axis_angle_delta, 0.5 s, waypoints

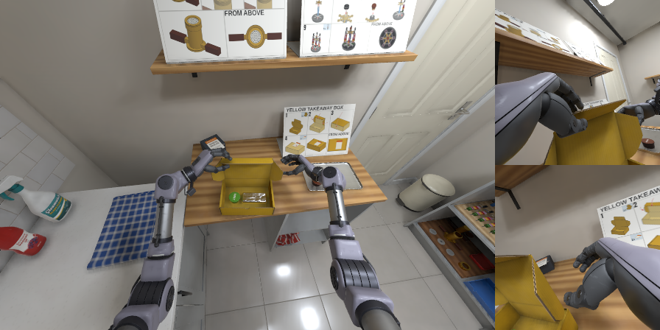R 732 -173 165, 15 84 -51, 98 -7 18, 50, tips 15 14 124, 23 79 126, 5 79 125, -14 80 122, -35 79 109. L 673 82 264, 33 -82 -47, -58 22 -79, 19, tips 15 -30 124, 22 -63 125, 5 -64 125, -12 -62 122, -32 -64 109. Base. Head 0 50. Camera 237 0 766, 64 0 -77, 0 -100 0

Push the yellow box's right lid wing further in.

right position: 0.0 0.0 0.0; gripper: 5.0; thumb: 0.0 0.0 0.0; index: 0.0 0.0 0.0; middle: 0.0 -0.1 0.0; ring: 0.0 0.0 0.0; little: 0.1 -0.1 0.0
left gripper: 0.2; thumb: 0.0 -0.9 0.0; index: 0.0 1.0 0.0; middle: 0.0 0.8 0.0; ring: 0.0 1.1 0.0; little: 0.2 0.8 0.0
base: 0.0 0.0 0.0
